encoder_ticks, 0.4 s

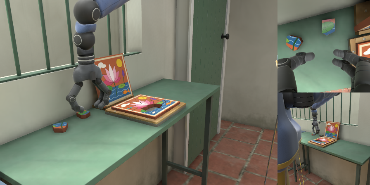R joints 101 27 -123 84 -64 13 -67, 872 -200 861, -1 1 -100, -83 -56 0, 52, tips 0 -38 163, 15 37 164, -15 37 164. Torso joints 710. Base. Camera 753 712 1189, -7 -96 -28, -100 8 -2
3202,2360,654,3008,1325,2194,1283,52,0,-38,163,15,37,164,-15,37,164,710,0,0,2048

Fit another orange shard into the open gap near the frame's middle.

3188,2244,596,2824,1364,2286,829,53,0,-38,162,15,37,164,-15,37,164,711,0,0,2048
